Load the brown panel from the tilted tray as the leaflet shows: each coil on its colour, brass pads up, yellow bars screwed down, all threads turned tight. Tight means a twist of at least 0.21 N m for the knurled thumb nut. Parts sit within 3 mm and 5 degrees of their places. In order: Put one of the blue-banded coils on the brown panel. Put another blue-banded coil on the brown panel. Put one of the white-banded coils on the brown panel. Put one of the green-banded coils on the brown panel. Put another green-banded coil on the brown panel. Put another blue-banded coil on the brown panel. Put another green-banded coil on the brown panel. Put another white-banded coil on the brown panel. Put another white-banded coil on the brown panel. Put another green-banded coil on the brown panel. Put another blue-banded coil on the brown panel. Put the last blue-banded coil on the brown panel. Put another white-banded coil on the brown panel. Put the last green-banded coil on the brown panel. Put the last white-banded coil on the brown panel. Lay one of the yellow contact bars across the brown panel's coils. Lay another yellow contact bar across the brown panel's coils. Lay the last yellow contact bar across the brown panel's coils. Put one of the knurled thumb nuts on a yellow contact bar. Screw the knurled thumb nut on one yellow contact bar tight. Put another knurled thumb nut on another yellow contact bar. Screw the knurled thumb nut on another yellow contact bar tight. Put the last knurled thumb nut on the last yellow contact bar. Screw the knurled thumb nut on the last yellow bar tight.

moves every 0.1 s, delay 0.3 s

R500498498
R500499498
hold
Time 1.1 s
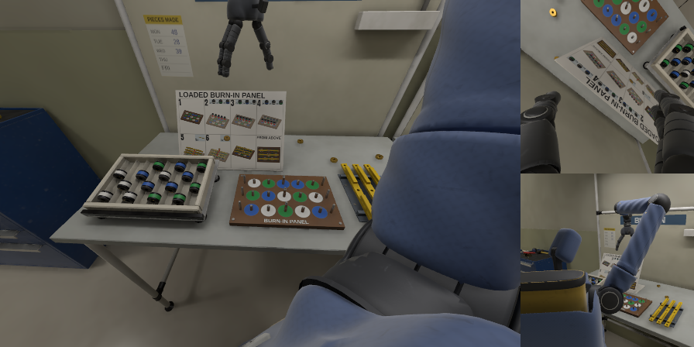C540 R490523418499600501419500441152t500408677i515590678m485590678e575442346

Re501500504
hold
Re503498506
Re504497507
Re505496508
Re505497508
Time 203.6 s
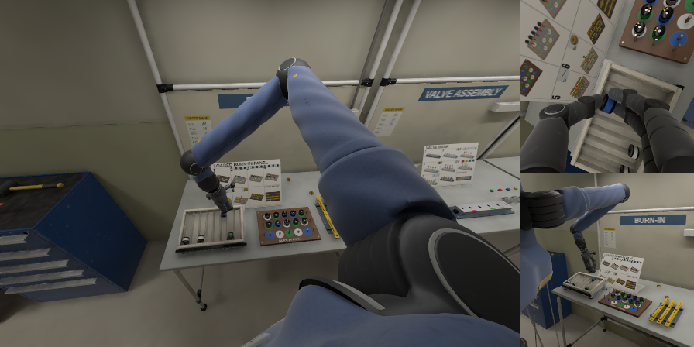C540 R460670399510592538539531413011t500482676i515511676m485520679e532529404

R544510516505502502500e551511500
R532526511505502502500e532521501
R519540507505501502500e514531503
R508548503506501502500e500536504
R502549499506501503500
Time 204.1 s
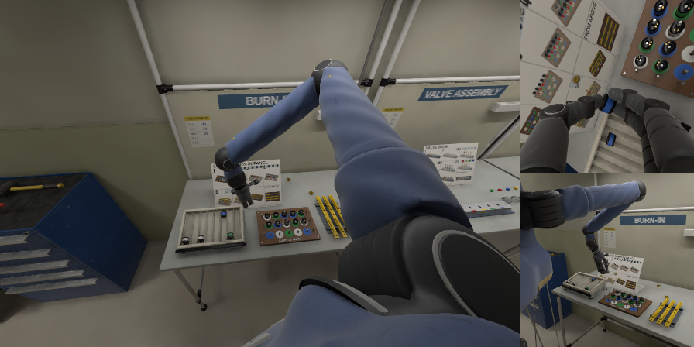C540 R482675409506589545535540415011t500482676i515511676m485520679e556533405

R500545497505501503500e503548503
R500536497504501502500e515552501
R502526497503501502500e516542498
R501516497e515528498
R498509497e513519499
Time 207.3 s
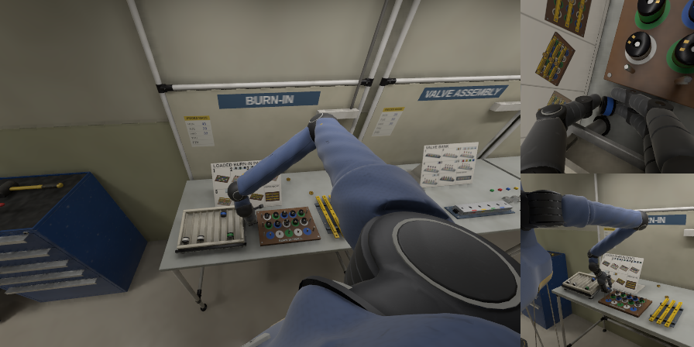C540 R484710410505584554530550419021t500477676i515518676m485523679e559572404

R497497495485500501500
R499498502481500502500t500496500i500505500m500504500
R498499505480500503500t500496500i500505500m500504500
R498500507480500503500t500495500i500506500m500505500
R497501507480500503500
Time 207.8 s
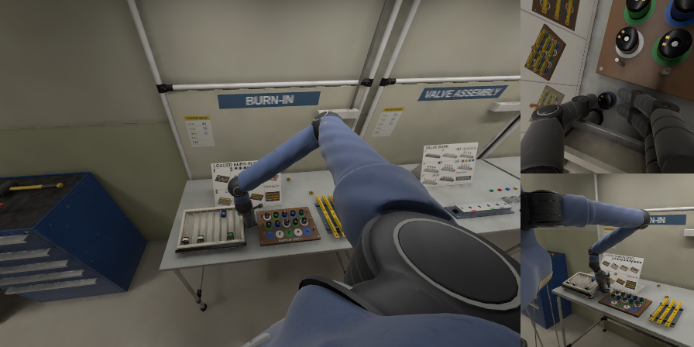C540 R483710406504592538530535411033t500471677i515527678m485527678e566570404

R497503506480500503500e510497498
R499504505482500502500e505499499
R499501503489500502500
hold
hold
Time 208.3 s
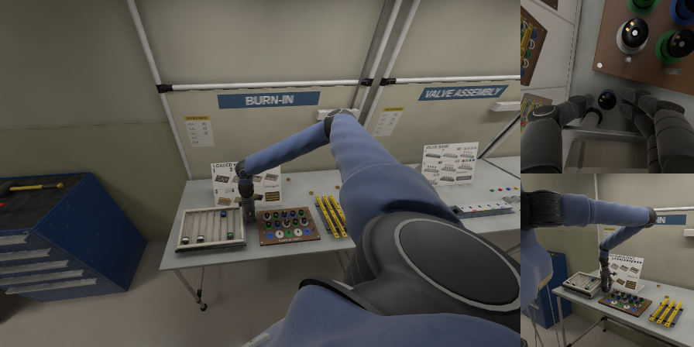C540 R481712409501600504529503404044t500466677i515532678m485532678e573568403

hold
R499500499500500500500t500504500i500496500m500495500
R498502499t500512500i500488500m500487500
Rt500512500i500488500
Rt500502499i500498499m500497499
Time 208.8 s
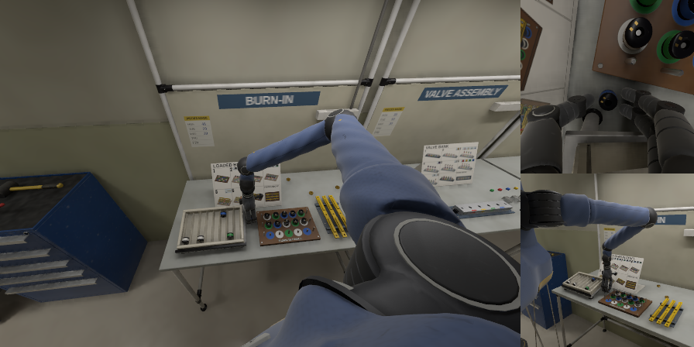C540 R482713409500600500529500404042t500467677i515532678m485531678e574568403

Rt500504498i500497499m500496498
Rt500508497i500495498m500494497
hold
Rt500506499i500496499m500496499
R500497498
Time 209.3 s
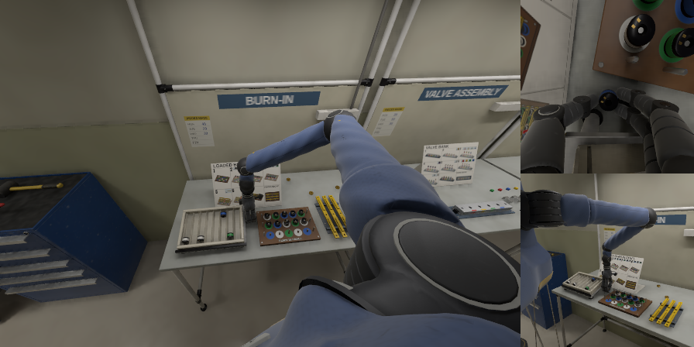C540 R481713409500600500529500404025t500476676i515524678m485522678e573569402

R500490498500499500500
R501480497500498500500t500505498m500495499
R506472492500497500500
R513468486500496500500t500506498i500494499m500494499
R523472477500495499500t500507498
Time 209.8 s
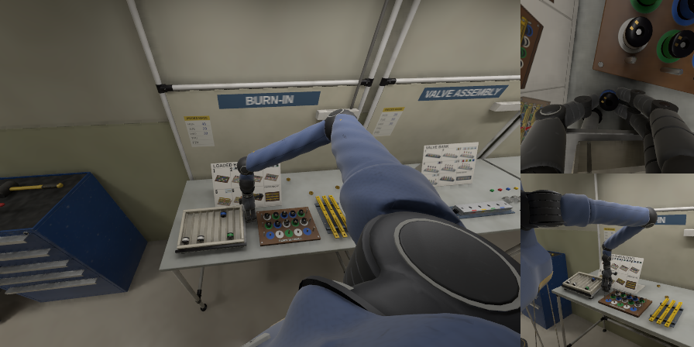C540 R482710408500600500530500405025t500476676i515524678m485523678e575567402

R529477470500494499500t500508497i500493498m500493498e532489491
R532481466499494500500t500509497e533490489
R532481466499494500500
R533483466499494499500m500493498
R532486467500494499500
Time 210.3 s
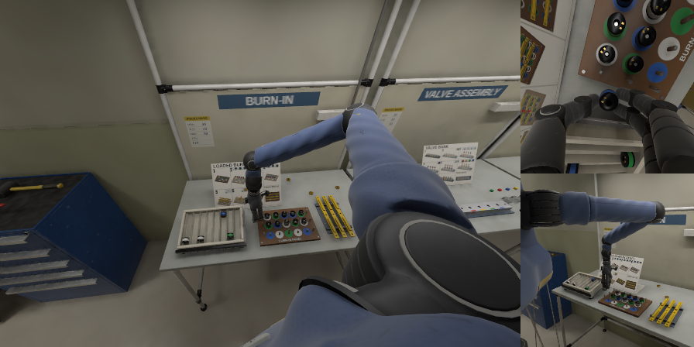C540 R494697397499600500539501408024t500476676i515523678m485522678e590560398

R529500469500494499500
R525513474499495500500e520505489
R515519484499496500500e509507494
R505518493499497500500
R500512498
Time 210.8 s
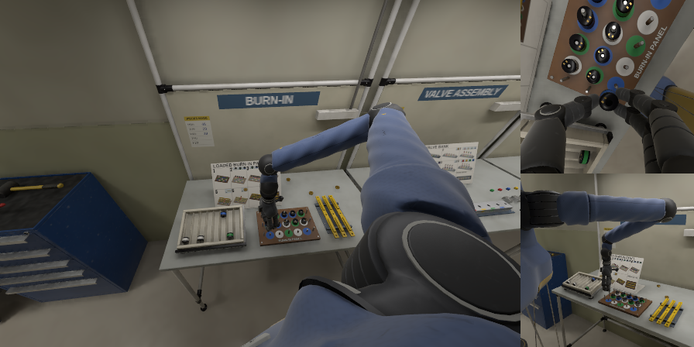C540 R510694381500600500549501413024t500476676i515523678m485522678e606559392

R500506499
R500501499
R500501498
hold
hold
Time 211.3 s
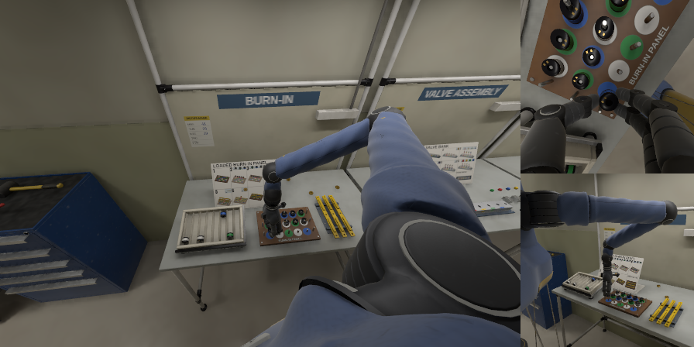C540 R512701379500600499551500414024t500476676i515523678m485522678e606562391

hold
R498503499
R498508499
R499512499
R499513499
R499512499
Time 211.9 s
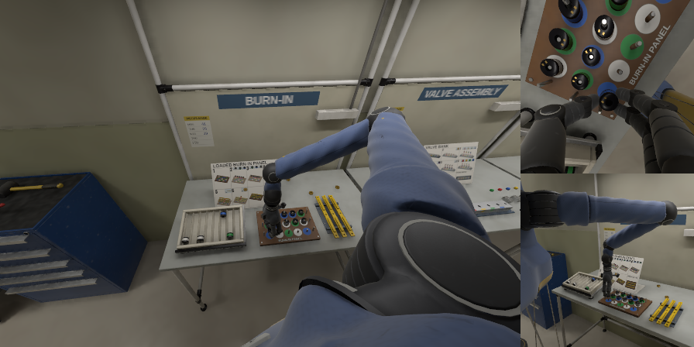C540 R511702379500600499551500414024t500476676i515523678m485522678e605563392

R500509498
R500506498
R500503498
hold
R500500499
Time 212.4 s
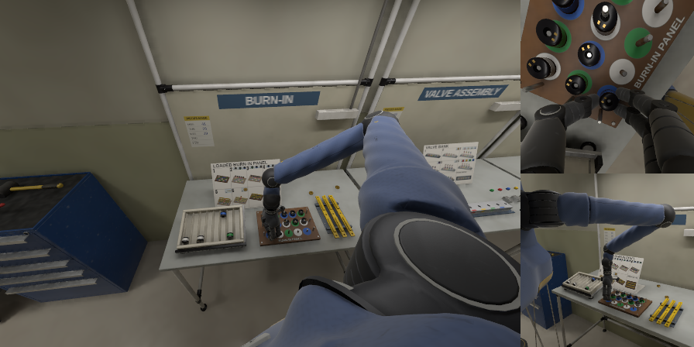C540 R511709379500600499551499414024t500476676i515523678m485522678e603567393

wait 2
Rt500504499i500497499m500496499
Rt500499500i500499500m500499500
Rt500498500i500501500m500502500
Rt500497500i500503500m500503500
Rt500497500i500504500m500504500
Rt500498500
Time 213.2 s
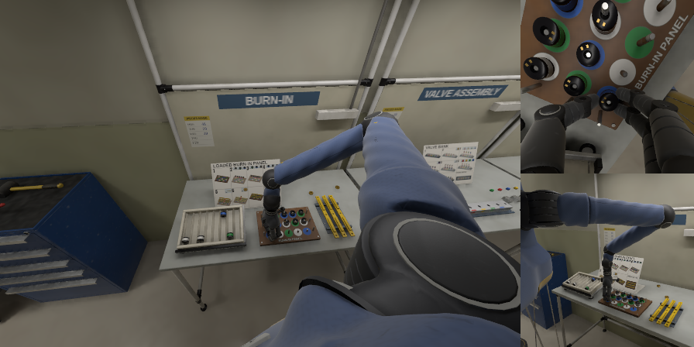C540 R511710380500600499551500414026t500475676i515523678m485522678e603567393

Ri500501500
hold
R499493498t500499500
R499484498
R495473500502500499500m500501500e499488501
R487465502503501497500e487485507
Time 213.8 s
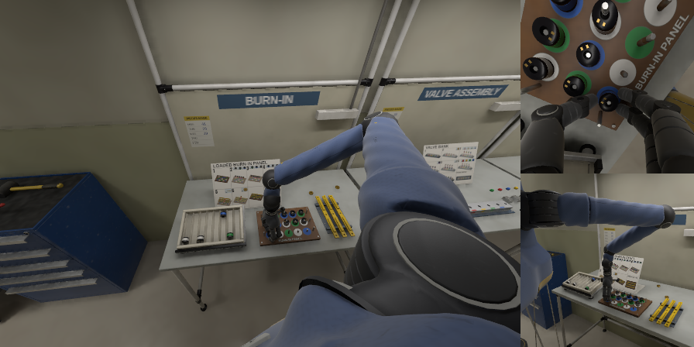C540 R511710379500600499551500414032t500472676i515527678m485526678e603566393

R473466505504501496500m500498499e470485515
R460474509505501496500t500504500i500497500m500495499
R452482512505502495500t500500501i500500501m500499500
R449484513505502495500t500503499i500497499m500497499
R449486512506502496500t500499500i500499500m500501500e434492516
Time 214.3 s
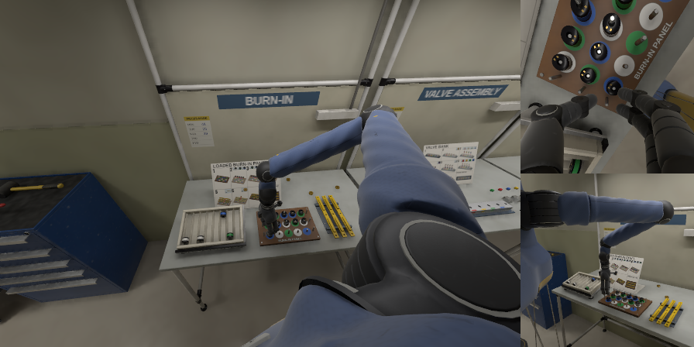C540 R503695382502600504550503414032t500472676i515527678m485526678e591559398

R450486511506502496500t500501500
R449486511506502496500m500501501
R449486511506502496500
R449486511505501496500
R451486512505501497500
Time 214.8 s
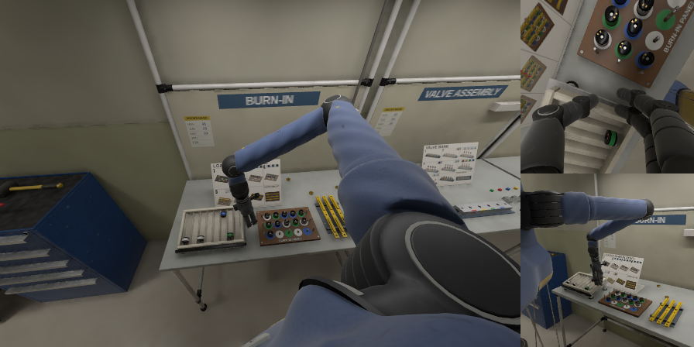C540 R477688389510599513547507412028t500474676i515525678m485524677e557556406

R458488510505502497500e438470496
R469491506504501498500e446461494
R480493503503500499500e465475494
R494500500e489495498
R500501500
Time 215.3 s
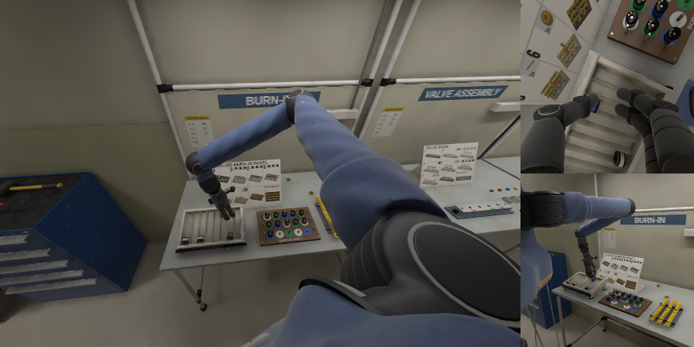C540 R452683395517596522545512412028t500474676i515525678m485525678e525545405

R502502500
R500502499
R499500498
R498499497
hold
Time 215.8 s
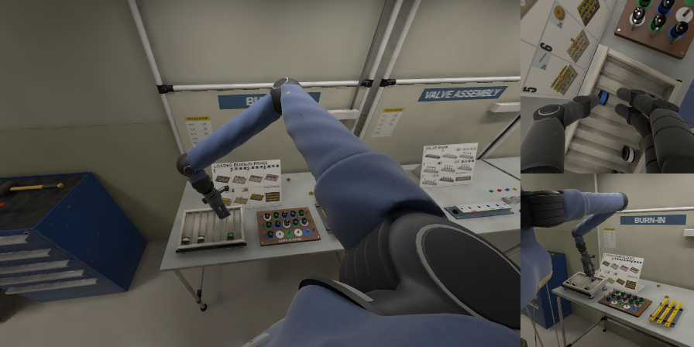C540 R450683397517596523545513412028t500474676i515525678m485525678e521544404

hold
R501499499
hold
hold
R500506500
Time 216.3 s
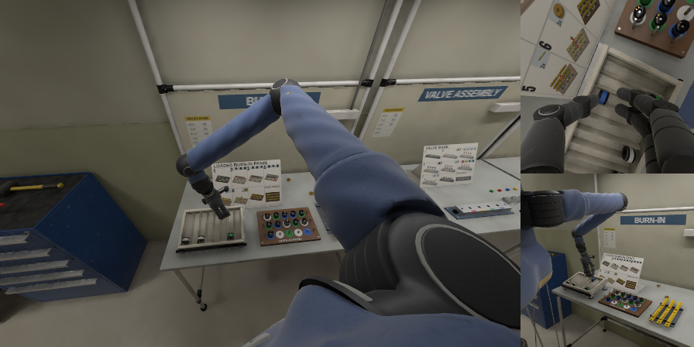C540 R450683396517596523545513412028t500474676i515525678m485525678e522544404

R500514502
R500516502
R499512502
R499508500
R500505498
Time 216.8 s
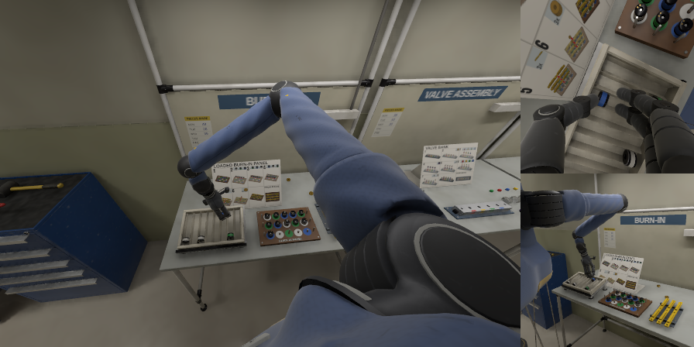C540 R450688397518596523545513412028t500474676i515525678m485525678e521547405

R500502495
R501500493
R501500492
R501500492
R500500492
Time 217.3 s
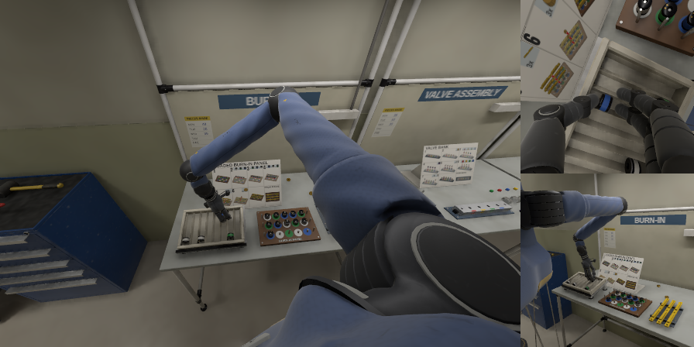C540 R450692397517596523545513412028t500475676i515525678m485525678e520550404

R500500492
R500500494
R500499496
R499497498
R499495500
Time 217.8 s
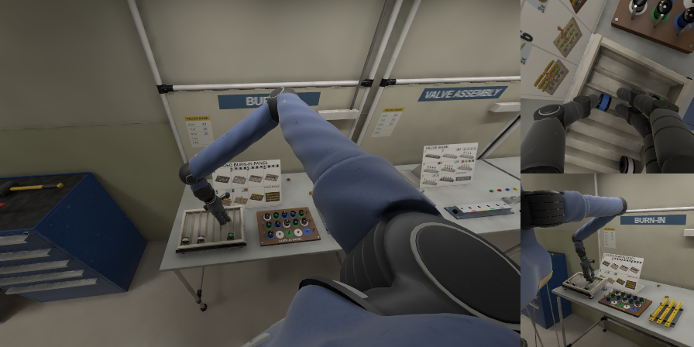C540 R450693393517596523545513412028t500475676i515525678m485525678e520550404

R499495501
R499497500
hold
hold
hold
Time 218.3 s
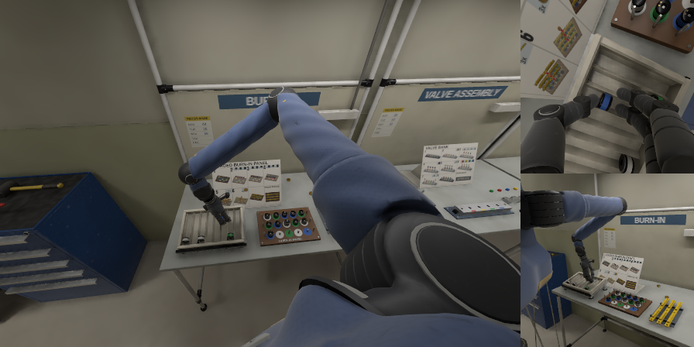C540 R450691394517596523545513412028t500475676i515525678m485525678e520550404

R500504500
R500509502t500503500i500496500m500496500
R500509502t500504500i500495500m500495500
R499506501t500504500m500495500e497505500
R499502499t500504500i500495500m500495500
Rt500499500i500499500m500499500
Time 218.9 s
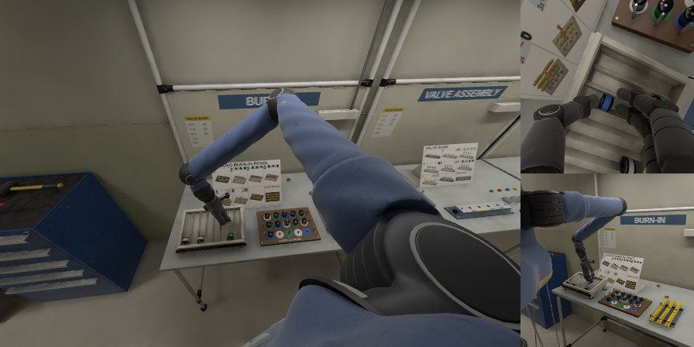C540 R450694395517596523545513412025t500476676i515523678m485523678e519552404

R500499498t500503499i500498499m500497499
Rt500507497i500496498m500494497
Rt500509497i500495498m500493497
hold
R500497499t500507498i500497499m500492497
